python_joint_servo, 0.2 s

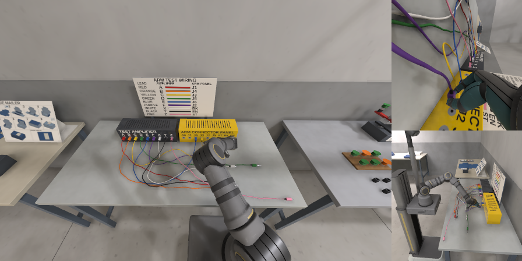R joints -35 68 -50 92 -55 -68 2, 615 93 59, 69 1 -73, -2 100 0, 4, tips 13 27 104, 13 48 106, 6 38 53. Torso joints 584. Base. Camera 22 161 760, 71 2 -70, 3 -100 0
arm.servo_j([-0.617, 1.193, -0.873, 1.598, -0.962, -1.181, 0.027])
arm.gripper.move(0.004)
arm.move_thumb(0.013, 0.027, 0.104)
arm.move_index(0.013, 0.048, 0.106)
arm.move_middle(0.006, 0.038, 0.053)
torso.move(0.584)
base.move(0.000, 0.000, 0.000)

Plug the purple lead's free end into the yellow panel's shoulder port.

arm.servo_j([-0.599, 1.211, -0.865, 1.559, -0.962, -1.174, 0.038])
arm.gripper.move(0.000)
arm.move_thumb(0.014, 0.037, 0.101)
arm.move_index(0.015, 0.038, 0.102)
arm.move_middle(0.006, 0.038, 0.052)
